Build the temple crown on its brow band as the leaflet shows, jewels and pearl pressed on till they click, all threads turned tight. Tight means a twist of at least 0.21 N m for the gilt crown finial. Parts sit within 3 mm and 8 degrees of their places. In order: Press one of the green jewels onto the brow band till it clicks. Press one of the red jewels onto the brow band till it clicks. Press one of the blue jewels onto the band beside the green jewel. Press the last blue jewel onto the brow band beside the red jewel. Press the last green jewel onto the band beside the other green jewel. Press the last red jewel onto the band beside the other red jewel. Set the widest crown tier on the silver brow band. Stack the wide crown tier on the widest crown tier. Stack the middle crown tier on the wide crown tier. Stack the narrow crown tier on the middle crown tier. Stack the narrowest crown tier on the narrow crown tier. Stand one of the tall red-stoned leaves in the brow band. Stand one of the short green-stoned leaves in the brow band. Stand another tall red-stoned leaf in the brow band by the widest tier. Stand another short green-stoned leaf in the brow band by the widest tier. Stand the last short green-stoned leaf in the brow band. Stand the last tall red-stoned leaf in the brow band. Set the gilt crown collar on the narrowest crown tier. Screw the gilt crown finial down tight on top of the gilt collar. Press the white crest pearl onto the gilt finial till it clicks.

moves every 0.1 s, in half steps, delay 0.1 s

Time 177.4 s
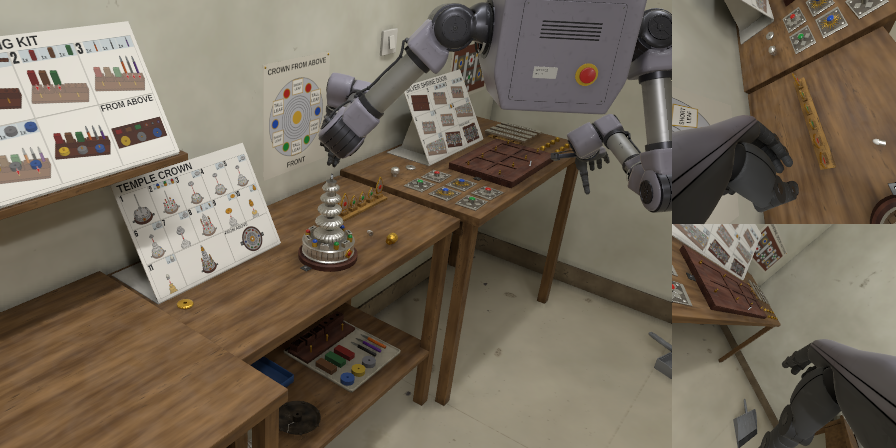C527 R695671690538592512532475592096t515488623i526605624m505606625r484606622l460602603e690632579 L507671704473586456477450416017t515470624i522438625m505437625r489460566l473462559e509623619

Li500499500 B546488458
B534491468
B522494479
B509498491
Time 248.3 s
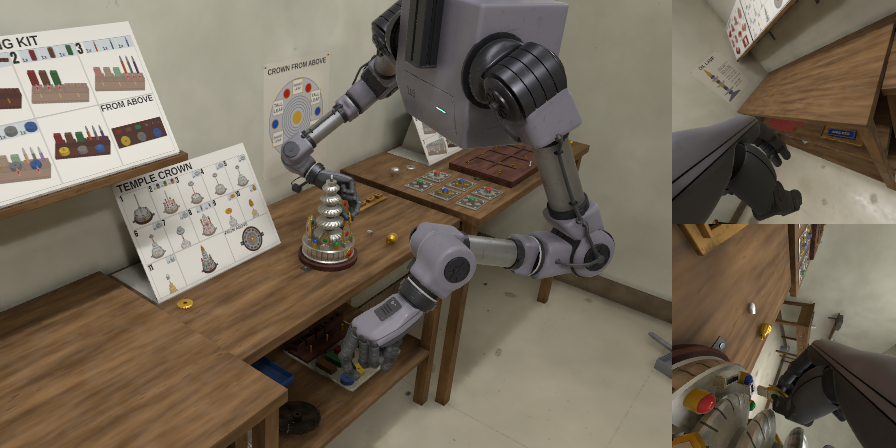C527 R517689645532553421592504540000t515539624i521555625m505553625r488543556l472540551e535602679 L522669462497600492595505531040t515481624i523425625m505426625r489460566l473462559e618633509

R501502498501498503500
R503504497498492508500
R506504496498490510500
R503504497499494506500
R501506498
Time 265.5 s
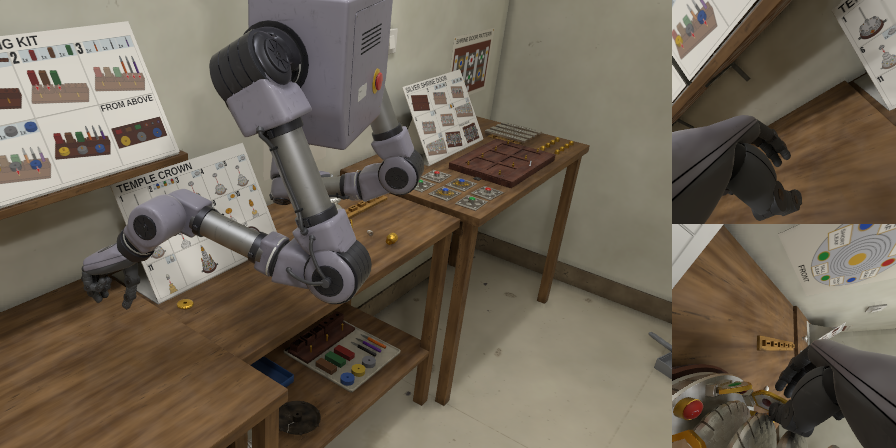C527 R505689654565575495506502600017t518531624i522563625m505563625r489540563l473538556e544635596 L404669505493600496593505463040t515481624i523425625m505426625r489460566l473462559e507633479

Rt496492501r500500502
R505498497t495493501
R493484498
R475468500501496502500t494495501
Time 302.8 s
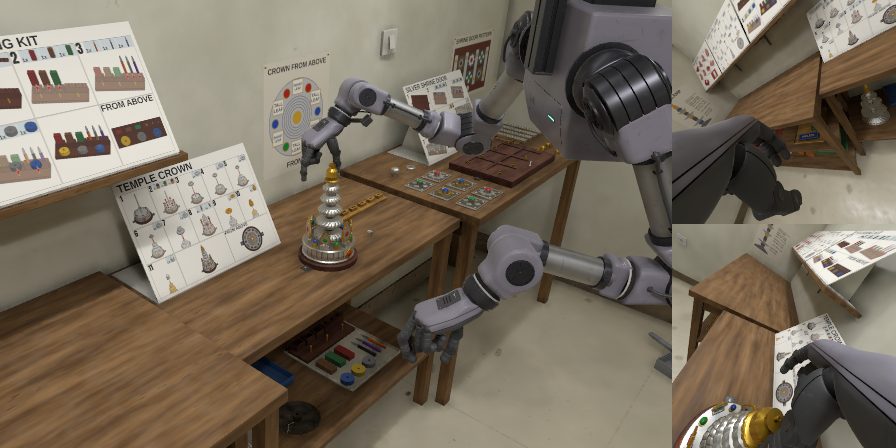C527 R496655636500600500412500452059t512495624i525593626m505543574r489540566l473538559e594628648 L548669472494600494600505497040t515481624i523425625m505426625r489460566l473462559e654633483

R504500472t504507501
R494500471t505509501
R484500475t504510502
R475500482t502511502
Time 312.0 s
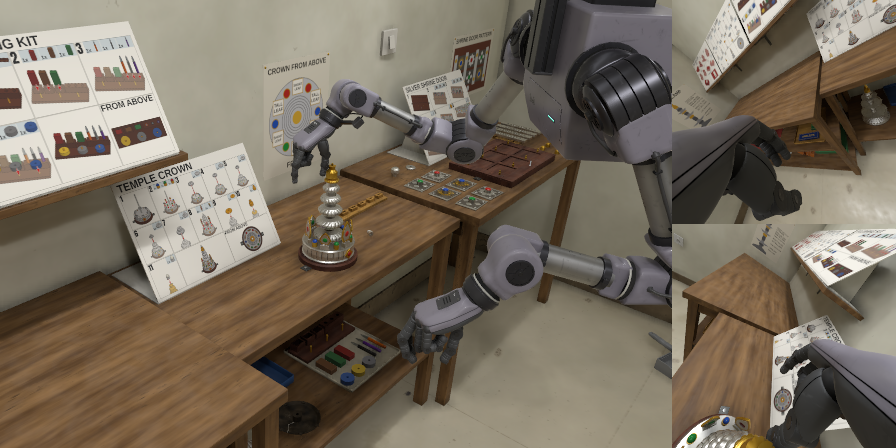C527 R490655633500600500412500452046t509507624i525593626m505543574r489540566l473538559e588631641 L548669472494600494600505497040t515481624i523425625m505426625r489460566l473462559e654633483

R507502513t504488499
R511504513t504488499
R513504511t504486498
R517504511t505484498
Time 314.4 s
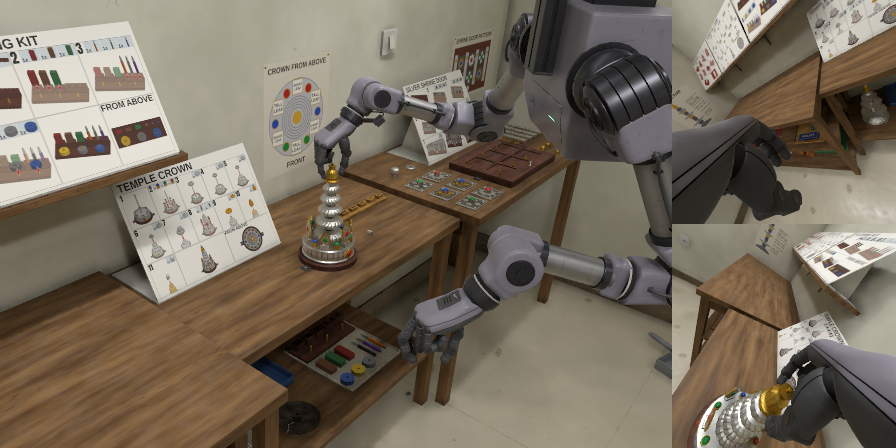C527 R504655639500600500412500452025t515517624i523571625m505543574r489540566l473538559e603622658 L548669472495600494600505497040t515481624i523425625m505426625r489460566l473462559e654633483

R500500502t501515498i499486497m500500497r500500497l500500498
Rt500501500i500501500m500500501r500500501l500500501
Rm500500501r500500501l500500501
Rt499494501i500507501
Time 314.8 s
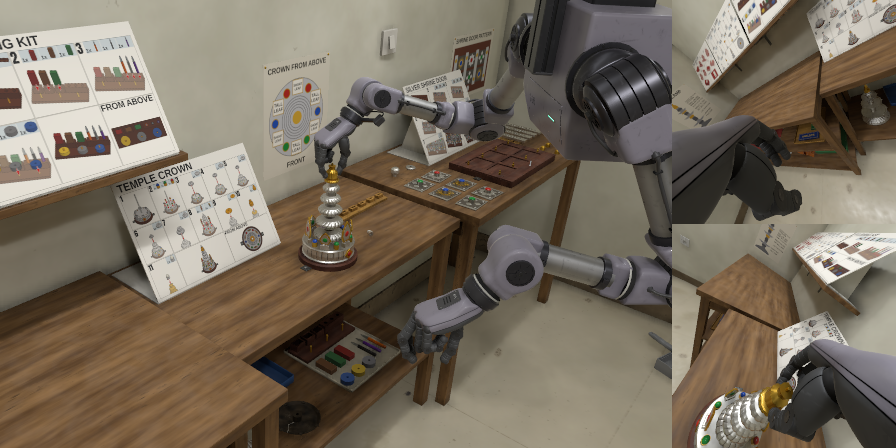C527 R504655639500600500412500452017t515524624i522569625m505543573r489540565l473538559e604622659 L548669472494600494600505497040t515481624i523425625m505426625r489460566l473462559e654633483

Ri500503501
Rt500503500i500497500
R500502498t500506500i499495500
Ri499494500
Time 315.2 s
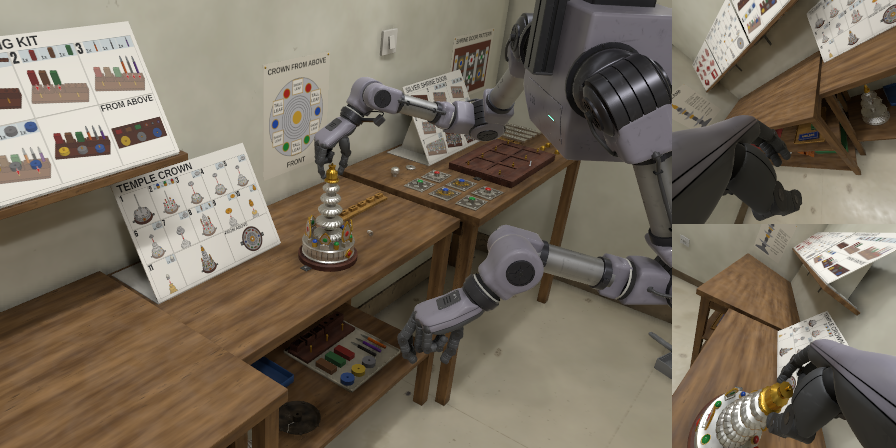C527 R504655640500600500412500452021t515522624i523571626m505543574r489540566l473538560e604622659 L548669472495600494600505497040t515481624i523425625m505426625r489460566l473462559e654633483

R500500498t500505500i500495500
R500500500500506500500t500504500i499494500
R500500500500520500500t500499500i500498500
R500500500500530500500t501514496i499485495m500500499r500500499l500500499
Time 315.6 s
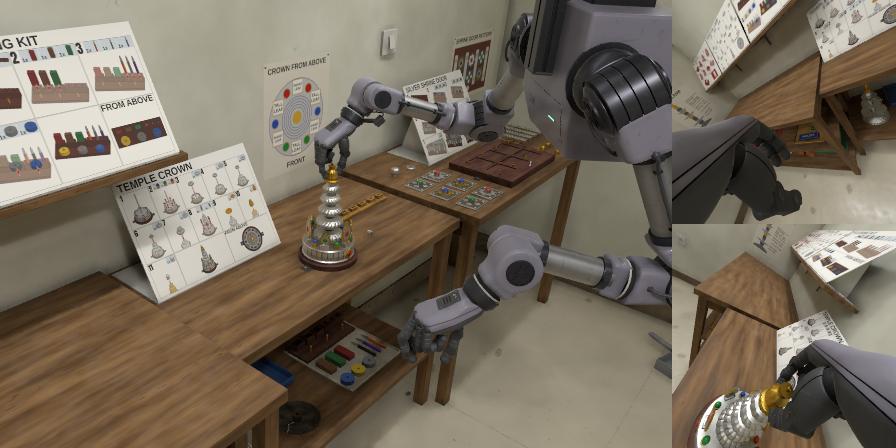C527 R504655639500600500410500455014t515526625i522567626m505543574r489540566l473538560e604622658 L548669472495600494600505497040t515481624i523425625m505426625r489460566l473462559e654633483

R502500500500534500500t503530489i497471487m500500497r500500497l500500497
R502500500500534500500t506541480i497460477
R502498502500534500500i497462478m500500497r500500497
R500498502502534500500t510540481i497461478m500500497r500500497l500500498
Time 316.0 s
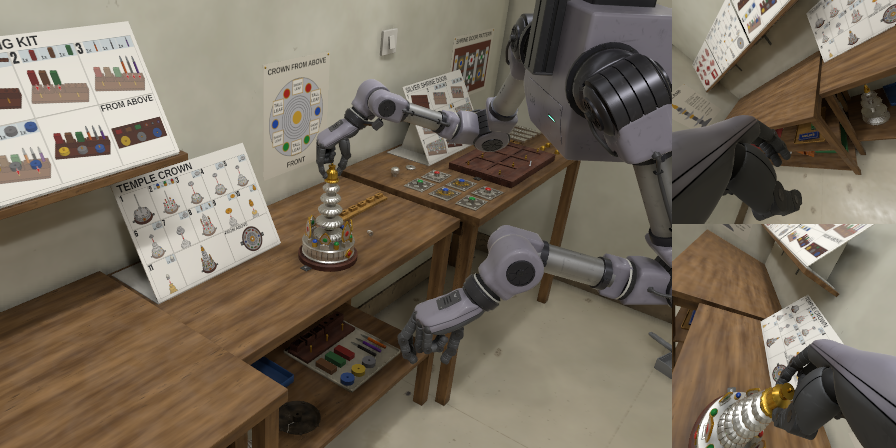C527 R504656639500600499402500478010t510529623i522565625m505543571r489540563l473538557e606627653 L548669472495600493600505497040t515481624i523425625m505426625r489460566l473462559e654633483

R500498504502534500500m500500497l500500498
R500498504502534500500t513539481i497461478m500500497r500500497l500500498
R499498506502534500500t514539481m500500497r500501497l500500498
R500498504502534500500
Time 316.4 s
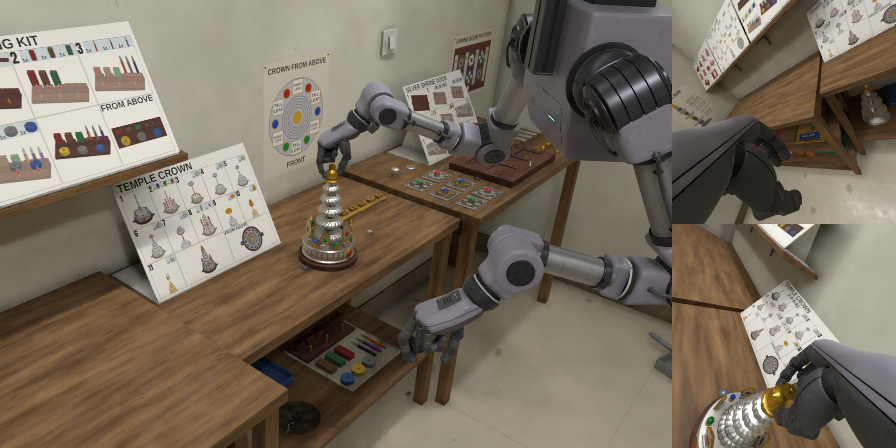C527 R504656639500600499400500503009t508530623i522565625m505544568r489540560l473538555e606632645 L548669472495600493600505497040t515481624i523425625m505426625r489460566l473462559e654633483

R502498504502536498500t515539481m500500497r500501497l500501498
R502498502500530498500
R500498502500522500500
R500498502502516500500t516539481i497460477m500501498r500501499l500501498
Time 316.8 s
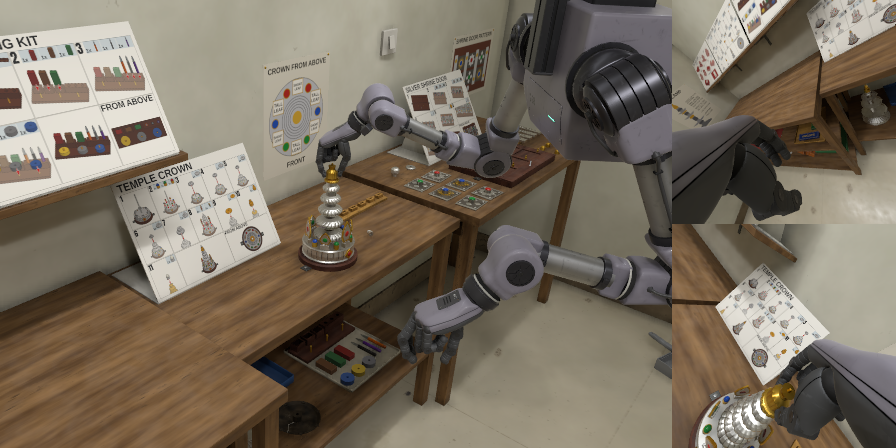C527 R504656639500600499403500525009t508530623i522565625m505544565r488541557l473539553e604637635 L548669472494600493600505497040t515481624i523425625m505426625r489460566l473462559e654633484

R500498502502512500500
R500498502500512498500
R500498502500512498500
R500498502500512500500
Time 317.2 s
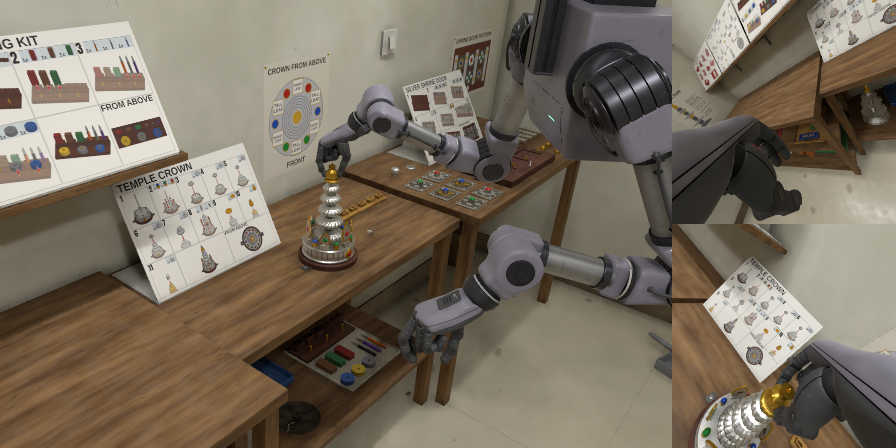C527 R504656639500600500406500534010t509530623i522565625m505545563r488542556l472539551e603639631 L548669472495600494600505497040t515481624i523425625m505426625r489460566l473462559e654633483

R502498502500512500500t516540480r500501500l500501500
R500498502500514500500
R500498500502514500500
R500498500500512500500
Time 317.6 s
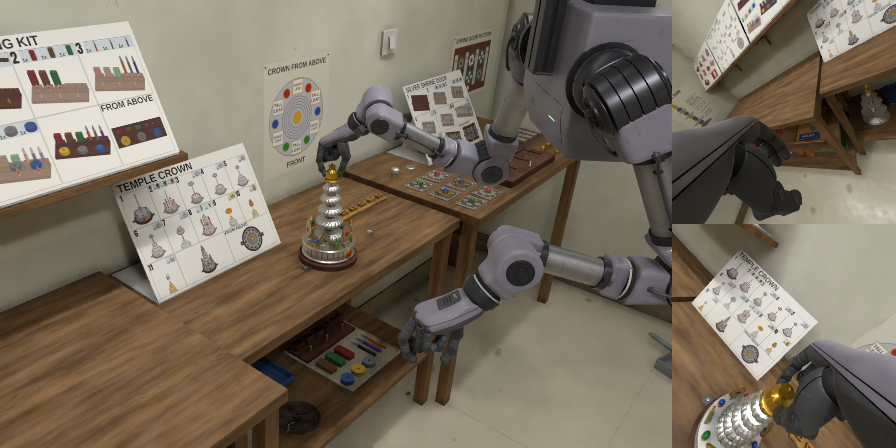C527 R504656639500600500409500541010t510530623i522565625m505545563r488543556l472540551e602639628 L548669472495600494600505497040t515481624i523425625m505426625r489460566l473462559e654633483

R500498500500512500500
R500498500500512500500t516540480
R500498500500514500500
R500498500500514500500
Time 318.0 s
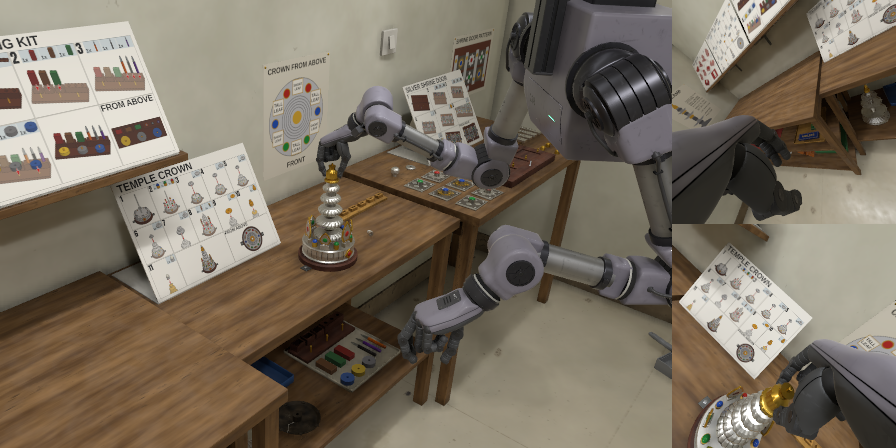C527 R505656639500600500412500548010t510530623i522565625m505545563r488543556l472540551e601640624 L548669472495600494600505497040t515481624i523425625m505426625r489460566l473462559e654633483

R500498500500514500500t517540480
R500498500500512498500
R500498500500512498500
R500500500500496502500
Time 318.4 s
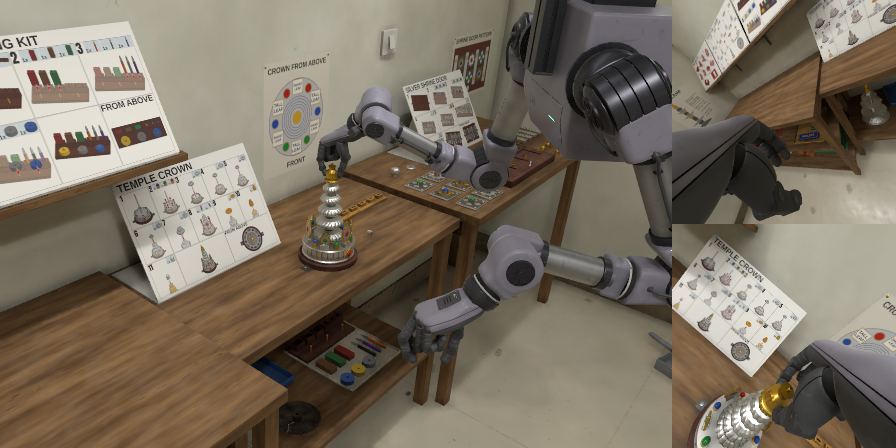C527 R505656639500600500417500555010t512529624i522565625m505545563r488543556l472540551e599641621 L548669472495600494600505497040t515481624i523425625m505426625r489460566l473462559e654633483

hold
hold
R498500498
hold
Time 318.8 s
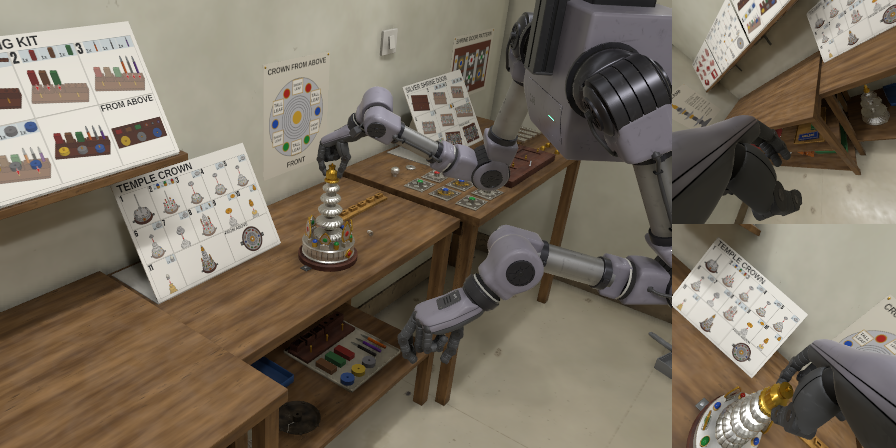C527 R505656640499600500415499553011t513529624i522565625m505545563r488543556l472540551e600641622 L548669472495600494600505497040t515481624i523425625m505426625r489460566l473462559e654633483

Rt510524491i498476490
R498498498t501502500i500498500
Rt500499500i500501500
R498496498500502500500
R502488500t502500500i500500499
R504472504t502500500i500501500
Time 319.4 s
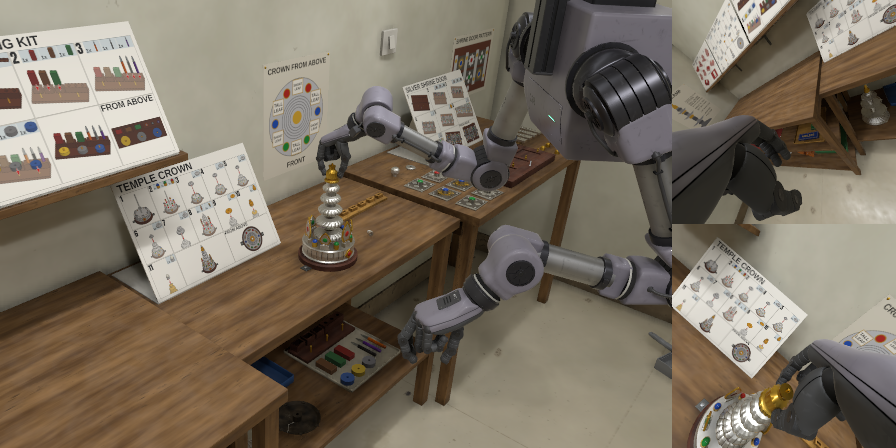C527 R505655639499600500415499553015t512526624i522567626m505545563r488543556l472540551e600641622 L548669472495600494600505497040t515481624i523425625m505426625r489460566l473462559e654633483

R515480517t501497500i500504500
R531518539t502492500i501508500m500499505r500498504l500498504
R545560556494492499500t501494500i500506500m500498507r500497506l500499504
R551580563482474498500i500502500m500499509r500497507l500499504
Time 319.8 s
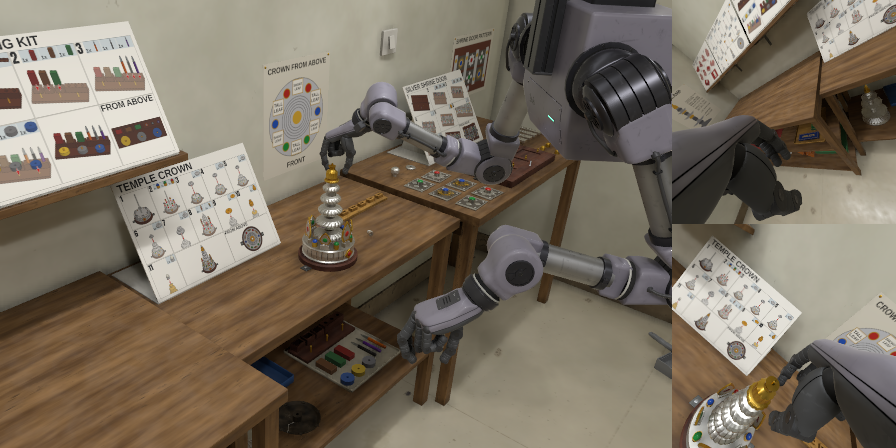C527 R509655645499600500415500553022t514522624i523573625m505544565r488542558l473539553e603639629 L548669472494600494600505497040t515481624i523425625m505426625r489460566l473462559e654633483

R549584562474458500500t501500500m500500506r500499506l500499504
R549586562468452499500i500498500m500501504r500500504l500499504
R547582558468454499500i500499500
R541572556470460501500r500500501
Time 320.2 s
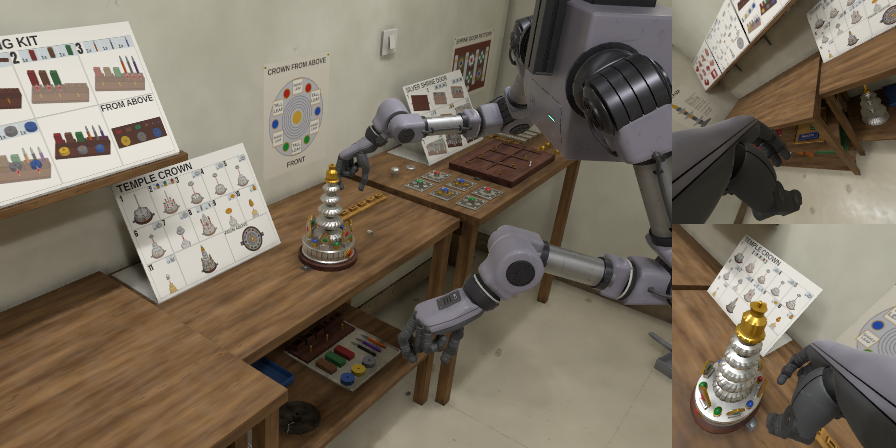C527 R520673657504598482404509525023t515520624i523573625m505543573r489540565l473538558e622618662 L548669472495600494600505497040t515481624i523425625m505426625r489460566l473462559e654633483

R534562549474466502500m500500501r500500501l500499501
R529554543480470502500
R525552538482472500500
R525552538482472500500
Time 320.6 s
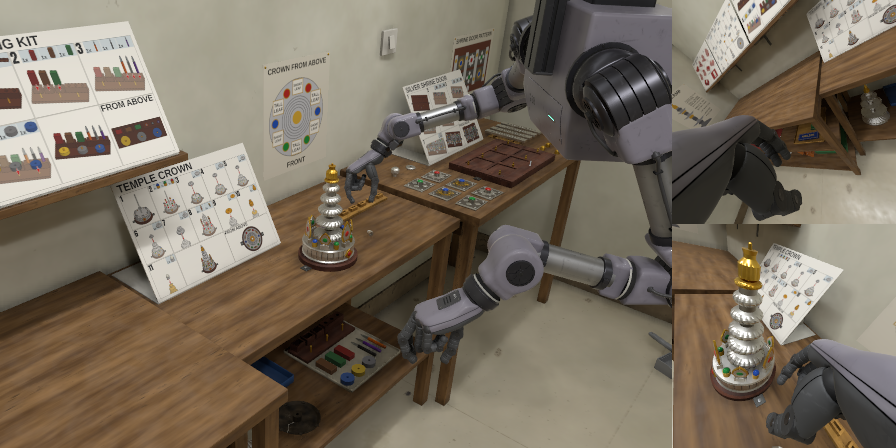C527 R527686666510594467400510499023t515520624i523572625m505544574r489540566l473537559e621606672 L548669472495600494600505497040t515481624i523425625m505426625r489460566l473462559e654633483

R527556536484476501500
R533568541
R533576537
R526568526500500500500
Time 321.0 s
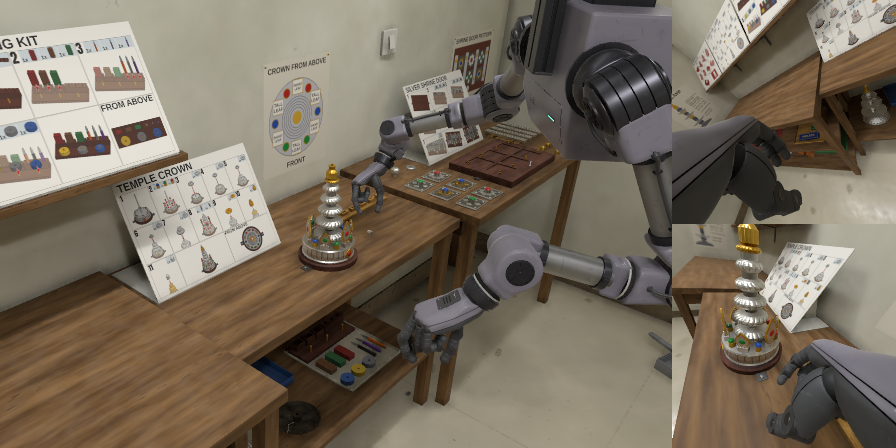C527 R533699674514591460401509485023t515520624i523572625m505544574r489540566l473537559e613612668 L548669472494600494600505497040t515481624i523425625m505426625r489460566l473462559e654633483

R513550513
R503524506
hold
hold
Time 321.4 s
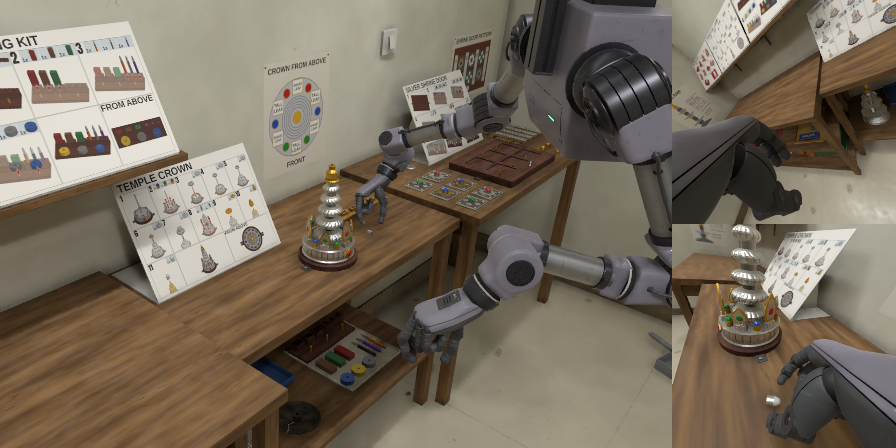C527 R536708677514590460401509485023t515520624i523572625m505544574r489540566l473537559e607617663 L548669472494600494600505497040t515481624i523425625m505426625r489460566l473462559e654633484

hold
R499510492500494500500t500503500i500497500
R495520488500488500500t500504500
R491524485500488500500t501517497i499484496m500500498r500500498l500501498
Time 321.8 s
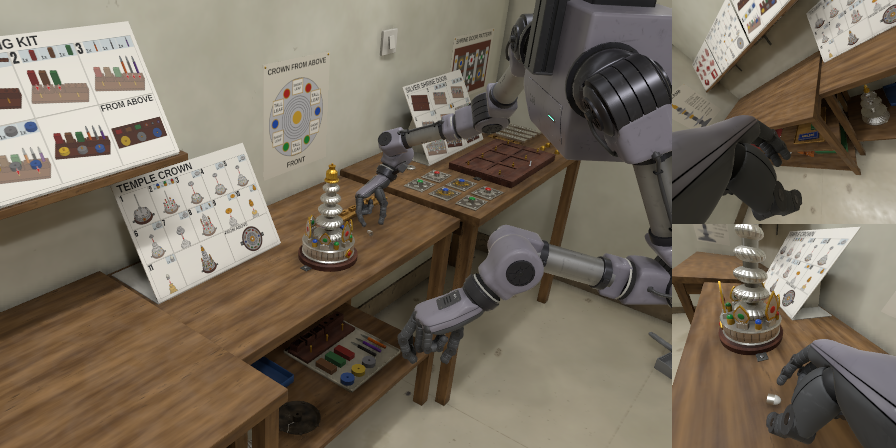C527 R536709676515591460402509483021t515522624i523571625m505544574r489540566l473537559e607618663 L548669472495600494600505497040t515481624i523425625m505426625r489460566l473462559e654633483

R493522489500490500500t500501500i500499500m500499500r500499500l500501500
R499518494500494500500t500507499i499493499m500500499r500500499
R500516496t499493501i500507502m500500501r500500501l500500501
R500512500t500496501
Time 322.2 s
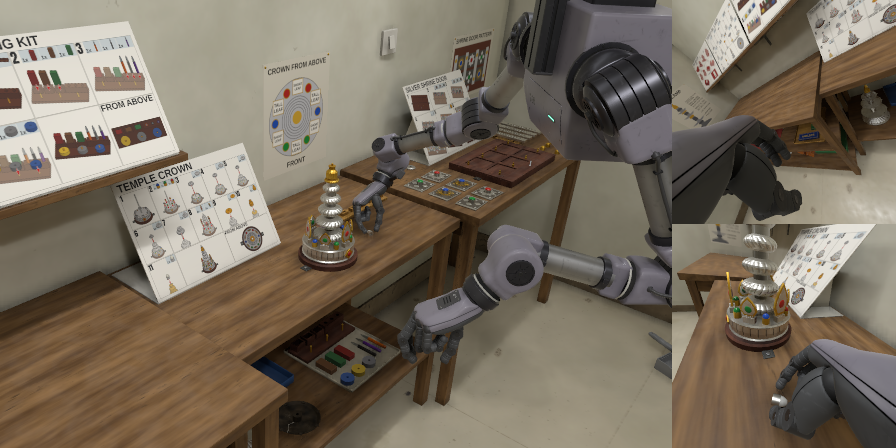C527 R535714674517590461403508477009t515529623i522564625m505543573r489540565l473538559e600621659 L548669472494600494600505497040t515481624i523425625m505426625r489460566l473462559e654633483

R498508500
hold
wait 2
Rt500504500i500498500
Rt500506500i500496500
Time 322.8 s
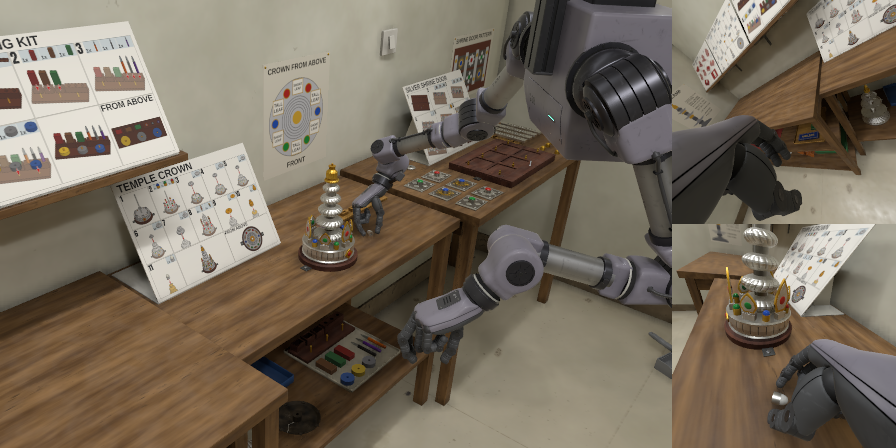C527 R534715674517591461403508477016t515524624i522568625m505543574r489540566l473538559e597622658 L548669472495600494600505497040t515481624i523425625m505426625r489460566l473462559e654633483

Rt500506500
Rt500505500i500496500
Rt500504500i500496500
Rt500505500i500496500
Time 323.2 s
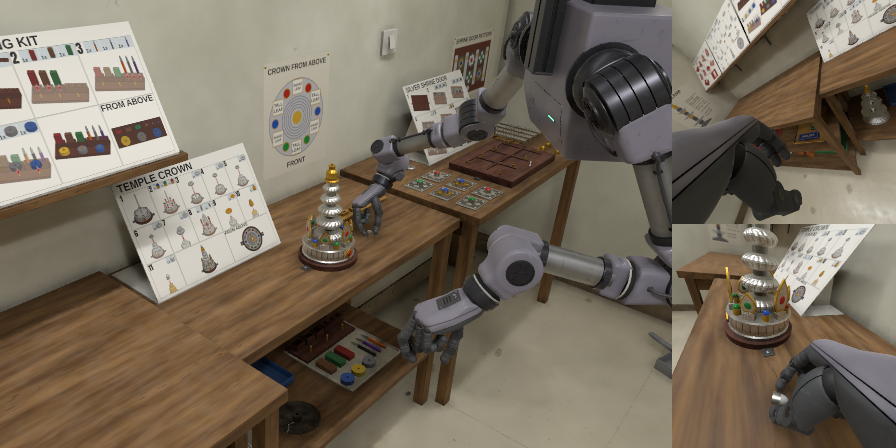C527 R534715674517591461403509477009t515530625i522564625m505543574r489540566l473538559e597622658 L548669472495600494600505497040t515481624i523425625m505426625r489460566l473462559e654633483

Rt500505500i500495500
Rt499506499i499495500
Rt499507499i499495500
Rt499504499i500498499
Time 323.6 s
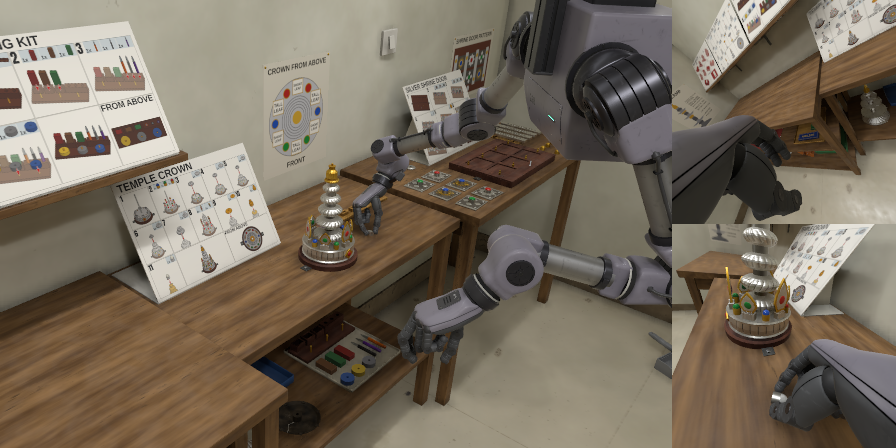C527 R535715674518591461403509477004t516533625i522560626m505543574r489540566l473538559e598622658 L548669472495600494600505497040t515481624i523425625m505426625r489460566l473462559e654633483

Rt500509497i499494497m500500499r500500499l500500499
Rt501513495i499489495m500500497r500500497l500500497
R500490498502496504500t501515495i499488495
R500470496503492510500m500500497r500500497
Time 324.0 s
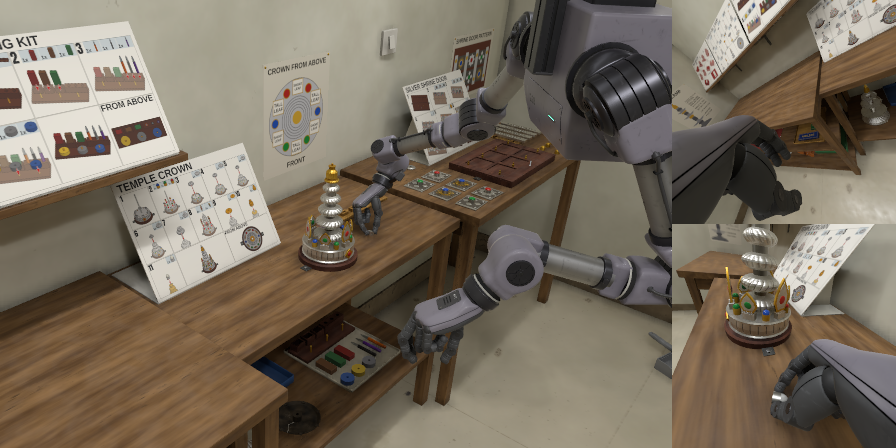C527 R535715674518591461403509477002t515534624i521559625m505543573r489540565l473538558e598622658 L548669472495600494600505497040t515481624i523425625m505426625r489460566l473462559e654633483

R503454490506484521500t502510497i499490496m500500497r500500497l500500498
R506448480507474535500t503509498i499491497m500500497l500500498
R505444468508466543500t504510497i499490496m500500497r500500497l500500498
R503440460510464545500t504512497i499488496m500500497r500501497l500501498
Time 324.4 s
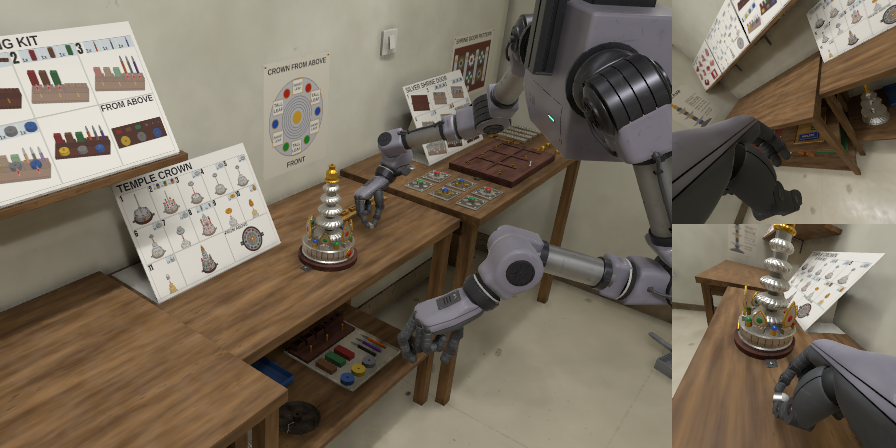C527 R535707672508594467406496466001t513535624i521558625m505544569r489540561l473538555e609617664 L548669472495600494600505497040t515481624i523425625m505426625r489460566l473462559e654633483

R498434454510464547500t504513496m500500497l500501498
R494426449510462547500m500500497r500501498l500501498
R488420449510462547500m500500497r500501498l500501498
R482414446510462547500t503512496i499487495m500501498
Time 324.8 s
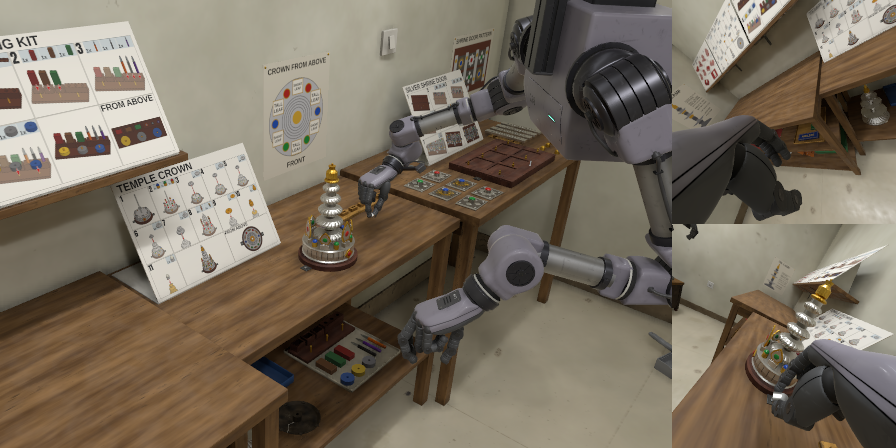C527 R534693663485595474424472441001t515536624i521559625m505544565r488541558l473539553e619606672 L548669472495600494600505497040t515481624i523425625m505426625r489460566l473462559e654633483

R476410448510462547500
R470406449510462547500m500501499r500501499l500501499
R464406453510462549500
R459408458510464547500
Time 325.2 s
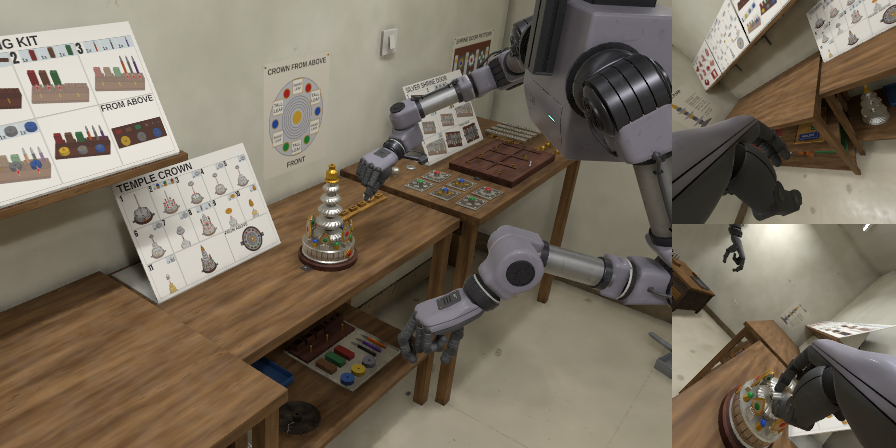C527 R528674652460588475455457421001t515536624i521559625m505545563r488542556l472540551e618591680 L548669472495600494600505497040t515481624i523425625m505426625r489460566l473462559e654633483

R455410464510462547500
R452416470510462547500
R454426474510464547500
R456434480510464547500
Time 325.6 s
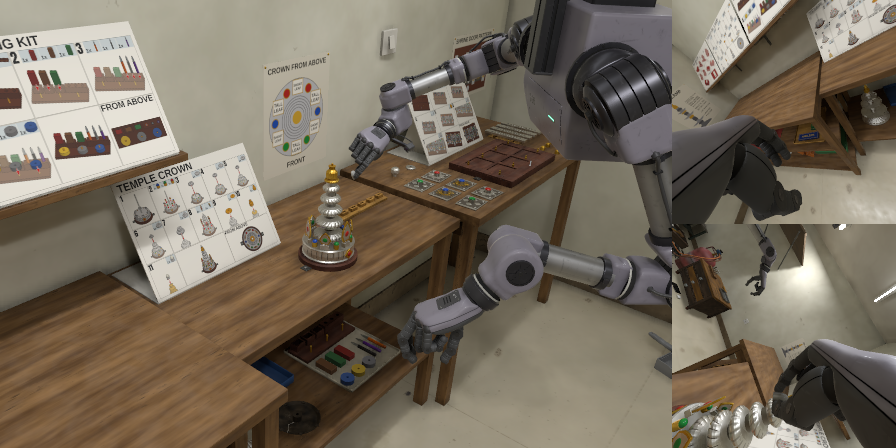C527 R519655643440573468494456411001t515536624i521559625m505545563r488543556l472541551e612584683 L548669472494600494600505497040t515481624i523425625m505426625r489460566l473462559e654633483

R457446486510462547500
R461462491510464545500
R464480495510466543500
R472502500509470537500
